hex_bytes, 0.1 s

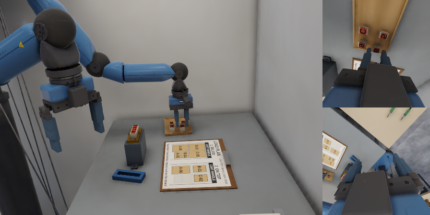R -203 263 548, 0 100 0, -70 0 -71, 94. L 44 508 1096, 0 100 0, 100 0 5, 30. Base. Camera 557, -3 36 93, 100 9 0

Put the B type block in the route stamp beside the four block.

8008008008008008000007FA802854800800800AEB800800800
